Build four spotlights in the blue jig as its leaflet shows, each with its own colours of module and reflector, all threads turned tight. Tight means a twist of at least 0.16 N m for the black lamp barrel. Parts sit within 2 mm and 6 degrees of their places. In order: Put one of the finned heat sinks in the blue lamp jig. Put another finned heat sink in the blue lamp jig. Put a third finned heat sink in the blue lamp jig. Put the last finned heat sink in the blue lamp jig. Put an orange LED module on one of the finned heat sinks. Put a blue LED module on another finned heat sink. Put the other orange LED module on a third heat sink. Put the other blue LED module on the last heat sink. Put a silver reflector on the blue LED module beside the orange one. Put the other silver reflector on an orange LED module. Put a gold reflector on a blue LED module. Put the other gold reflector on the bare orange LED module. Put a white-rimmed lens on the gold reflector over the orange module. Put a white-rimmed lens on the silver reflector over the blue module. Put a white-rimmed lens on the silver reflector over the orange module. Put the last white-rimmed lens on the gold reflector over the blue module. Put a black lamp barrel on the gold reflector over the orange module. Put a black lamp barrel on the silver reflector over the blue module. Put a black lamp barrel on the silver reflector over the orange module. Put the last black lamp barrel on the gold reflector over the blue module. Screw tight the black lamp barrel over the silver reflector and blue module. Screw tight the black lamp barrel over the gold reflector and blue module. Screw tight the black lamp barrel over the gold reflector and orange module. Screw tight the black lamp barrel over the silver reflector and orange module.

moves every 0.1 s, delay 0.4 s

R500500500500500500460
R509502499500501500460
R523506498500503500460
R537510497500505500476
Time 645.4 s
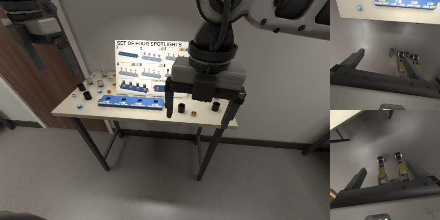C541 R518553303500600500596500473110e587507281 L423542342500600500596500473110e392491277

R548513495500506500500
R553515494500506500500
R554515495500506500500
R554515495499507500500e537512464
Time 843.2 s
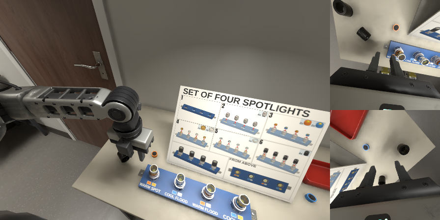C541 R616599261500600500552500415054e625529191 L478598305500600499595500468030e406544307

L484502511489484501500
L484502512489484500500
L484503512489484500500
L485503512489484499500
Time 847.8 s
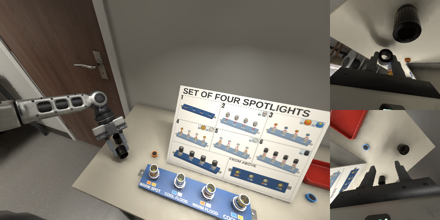C541 R616599261500600500552500415054e625529191 L459614318534580452582500557035e394548295

L503497505516508507500
L503497506516509507500
L503498506516509507500
L504499506516509506500
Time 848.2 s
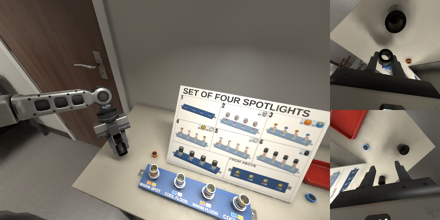C541 R616599261500600500552500415054e625529191 L460612320518592466589500547035e394545296

L504499506516508505500
L505499507517508505500
L505499507517509504500
L506500506517509504500
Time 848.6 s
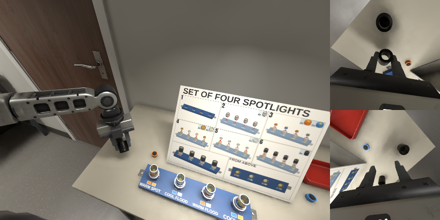C541 R616599261500600500552500415054e625529191 L461611322505599488594500535035e395544297

L506500506517508503500e503501502
L506501506517508503500
L505500507517509502500
L505501506517509502500
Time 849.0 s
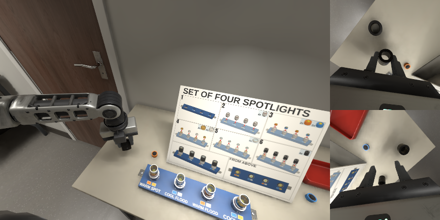C541 R616599261500600500552500415054e625529191 L463610325498599513597499522035e396545298

L506501506518508501500
L506502506518508500500
L506503506517509500500
L505504505517509500500
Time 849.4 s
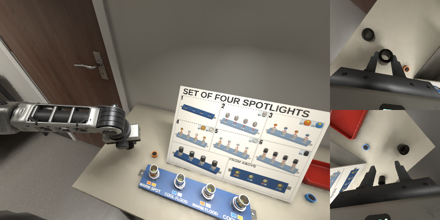C541 R616600261500600500552500415054e625529191 L465611328497593537600500510035e397547298

L504505504516508499500
L503505503514507498500
L502505503511505498500
L501509502507503499500
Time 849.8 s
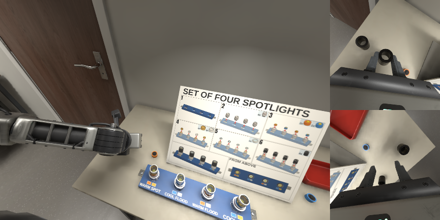C541 R616599261500600500552500415054e625529191 L468612330502580560600500497035e397550297

L501513501e503504502
L500509500
L500503500
hold
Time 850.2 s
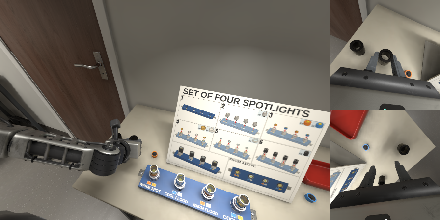C541 R616599262500600500552500415054e625529191 L469614332510566574599499487035e395554294

L500501500
L500505500
L500508500
L500507500
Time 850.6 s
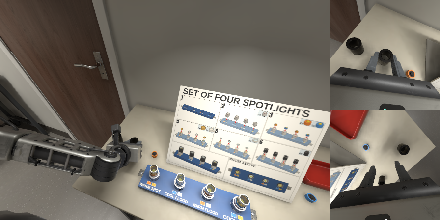C541 R616599262500600500552500415054e625529191 L469618332511564576599499486035e396555294

hold
hold
L500503500499500500515
hold
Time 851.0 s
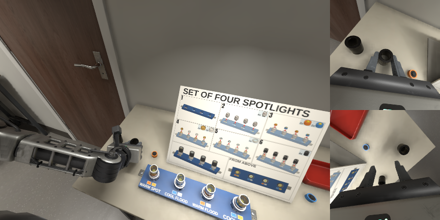C541 R616599262500600500552500415054e625529191 L469619332511564576599499486035e397556294

hold
hold
L500498498
L498491492
L497484485
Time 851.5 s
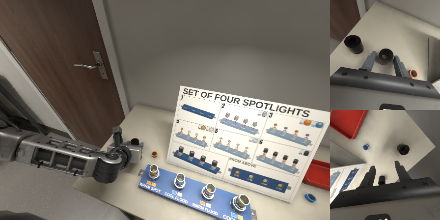C541 R616599261500600500552500415054e625529191 L469620332511565576599500486050e397556294

L498482484499500500500
L499485486497501500500
L499488490493502501500
L499491493488503502500
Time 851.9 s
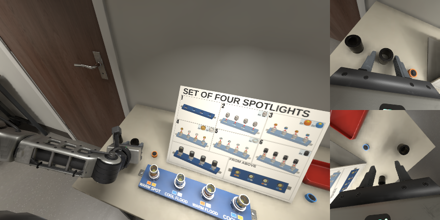C541 R616599261500600500552500415054e625529191 L469619331511565575599499486050e396556294

L500493497485503503500
L501493500483503504500
L501494503482504504500
L501494504482504503504
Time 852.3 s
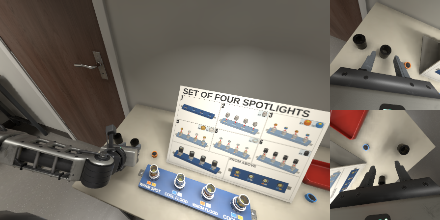C541 R616599262500600500552500415054e625529191 L468612324512569572599499485050e393553292

L501495504483504503500
L501496505483504504500e507488511
L502496506482504505500
L501497506482504505500
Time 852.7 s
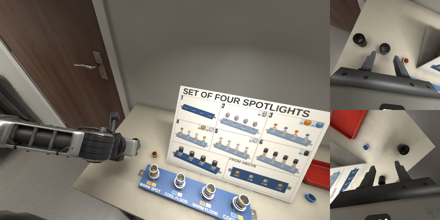C541 R616599261500600500552500415054e625529191 L469609324511584553598500480050e392546294

L501499505483503505500
L500501505484503504500
L500504505486503504500
L500507504489503503500
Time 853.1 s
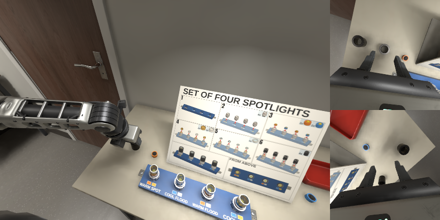C541 R616599262500600500552500415054e625529191 L469607327508595530597500474054e395541298

L500510503493502502500
L500510504497501502500
L500507503499500501500
hold
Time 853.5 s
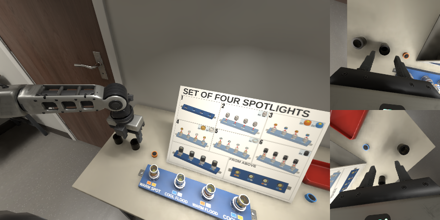C541 R616599261500600500552500415054e625529191 L469607329503600506595499469054e400541303

hold
hold
hold
L500510500
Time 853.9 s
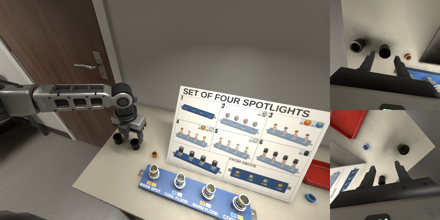C541 R616599261500600500552500415054e625529191 L469611331500600499595499467054e403542305

L500519500
L500522500
L500518501
L500512500
L500507500
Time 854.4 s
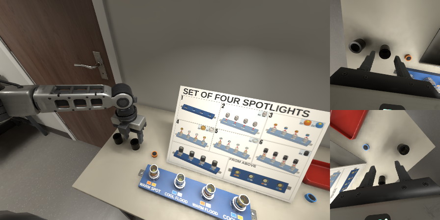C541 R616599262500600500552500415054e625529191 L469612331501600500595499468054e403543305

hold
hold
L500500500500500500475
hold
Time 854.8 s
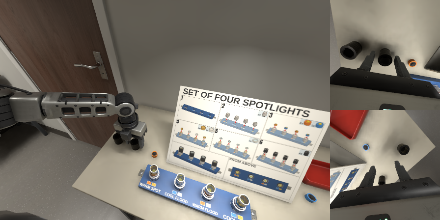C541 R616599261500600500552500415054e625529191 L469620331500600500595499468054e405546305

hold
hold
hold
L500500500500500500490
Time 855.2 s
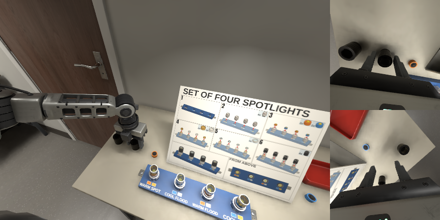C541 R616599261500600500552500415054e625529191 L469621331501600500595499468035e405546305

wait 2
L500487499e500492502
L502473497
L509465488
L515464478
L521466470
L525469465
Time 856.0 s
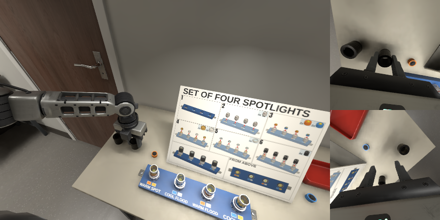C541 R616599261500600500552500415054e625529191 L470617330501600500595499468035e404545305

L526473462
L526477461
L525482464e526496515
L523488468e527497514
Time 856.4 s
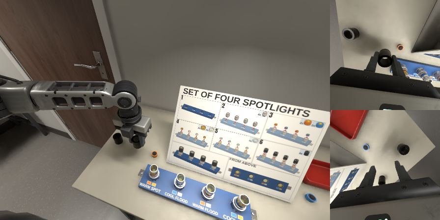C541 R616599262500600500552500415054e625529191 L476602320501600500595500468035e405541307

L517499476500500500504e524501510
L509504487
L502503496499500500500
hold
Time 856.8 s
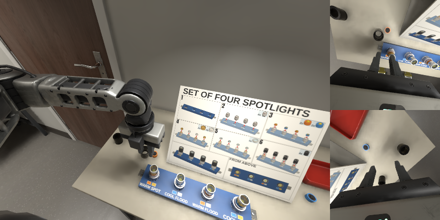C541 R616599262500600500552500415054e625529191 L487593305500600500595500468025e414539313

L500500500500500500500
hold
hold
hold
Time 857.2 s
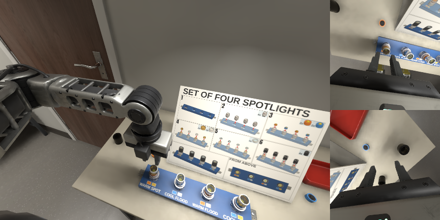C541 R616599261500600500552500415054e625529191 L491594300500600500595500468029e420540315

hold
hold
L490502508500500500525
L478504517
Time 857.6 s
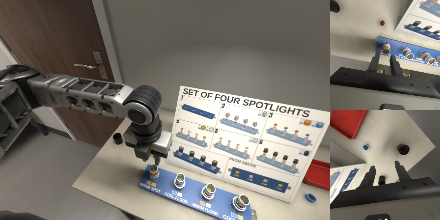C541 R616599262500600500552500415054e625529191 L491594300500600500595500468029e420540315

L468505525
L463506530
L461507532
L460508533
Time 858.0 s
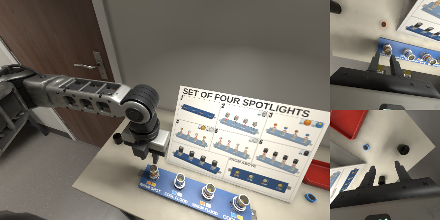C541 R616599262500600500552500415054e625529191 L488594302500600500595500468044e418540315

L460509533
L461510533
L463512533
L465514532
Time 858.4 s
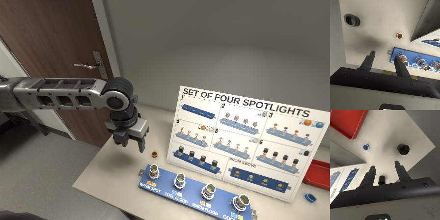C541 R616599261500600500552500415054e625529191 L472597315500600500595500468054e403538305

L472517528
L482519523e500501500
L492519515e504503504
L498515510e504503504
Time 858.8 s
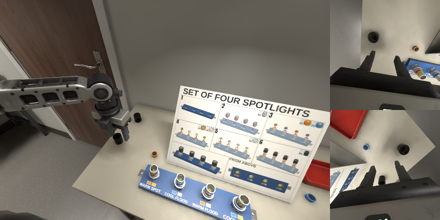C541 R616599261500600500552500415054e625529191 L456602329500600500595500468054e393537297

L499509504
L500503501
hold
L501500500
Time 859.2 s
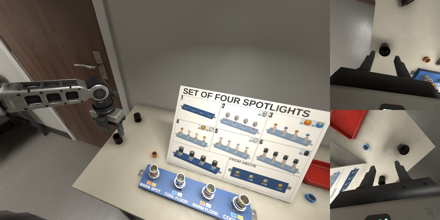C541 R616599261500600500552500415054e625529191 L449610337500600500595500468054e392538296

hold
hold
hold
L500509500
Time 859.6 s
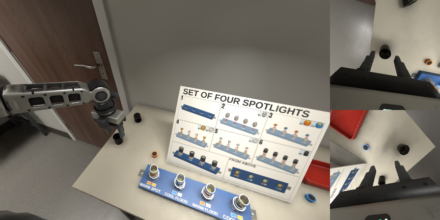C541 R616600261500600500552500415054e625529191 L449611338500600500595500468054e393539296

L500518501
L500521501
L500518500
L500512499
L500506500
L500502500
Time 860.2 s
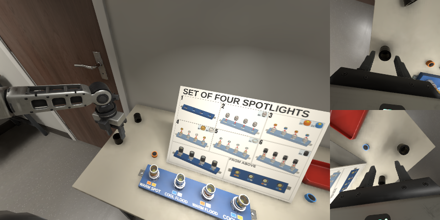C541 R616600262500600500552500415054e625529191 L449615338500600500595500468054e394540297

L500501500
L500500500500500500475
L500500500
hold
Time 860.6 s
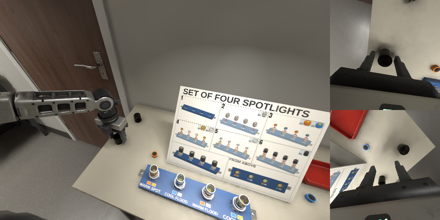C541 R616600262500600500552500415054e625529191 L449621338500600500595500468054e395542297

hold
hold
L500500500500500500490
hold
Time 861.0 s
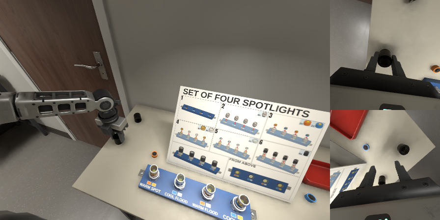C541 R616600261500600500552500415054e625529191 L449621338500600500595500468036e395542297

hold
L503493497
L507486493
L518484484
L528487474
L535486468
L536483467e513498513
L536479467499500500500
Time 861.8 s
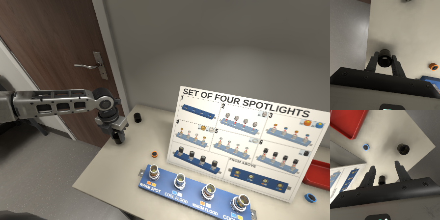C541 R616600261500600500552500415054e625529191 L451618337500600500595500468035e394542297

L535475468
L534471469
L533471469
L533474469
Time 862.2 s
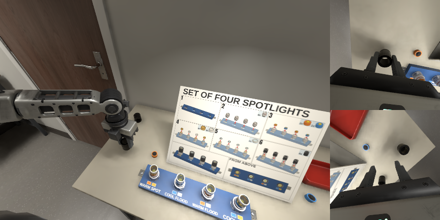C541 R616600261500600500552500415054e625529191 L464612324500600500595500468035e398541301

L532480470
L527490475
L521500480
L513509488
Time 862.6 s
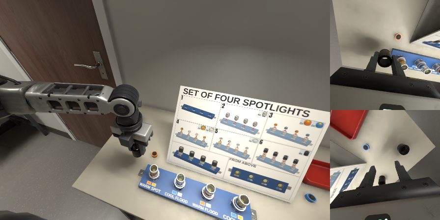C541 R616599262500600500552500415054e625529191 L479600311500600500595500468035e407540308

L505512495
L501509499e501501500
L500504500
hold
